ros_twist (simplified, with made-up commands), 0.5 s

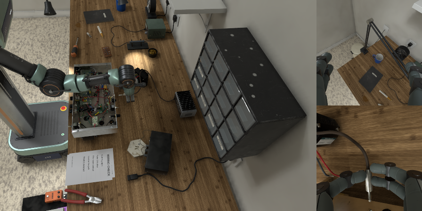R 634 -261 112, 9 26 -96, -2 -96 -26, 6, tips 0 -13 130, 12 9 132, -12 10 131. L 429 605 613, 51 52 -69, 74 -68 3, 126, tips 0 75 145, 12 -74 147, -12 -74 147. Camera 536 -969 1056, 20 54 -82, 97 -21 11

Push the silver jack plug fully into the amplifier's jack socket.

right_twist: {linear: {x: -0.033, y: -0.001, z: -0.001}, angular: {x: 0.06, y: 0.10, z: 0.03}}
right_gripper: {position: 0.000}
right_thumb: {thumb_x: 0.000, thumb_y: 0.000, thumb_z: 0.000}
right_index: {index_x: 0.000, index_y: 0.000, index_z: 0.000}
right_middle: {middle_x: 0.000, middle_y: 0.000, middle_z: 0.000}
left_twist: {linear: {x: 0.000, y: 0.000, z: 0.000}, angular: {x: 0.00, y: 0.00, z: 0.00}}
left_gripper: {position: 0.126}
left_thumb: {thumb_x: 0.000, thumb_y: 0.000, thumb_z: 0.000}
left_index: {index_x: 0.000, index_y: 0.000, index_z: 0.000}
left_middle: {middle_x: 0.000, middle_y: 0.000, middle_z: 0.000}
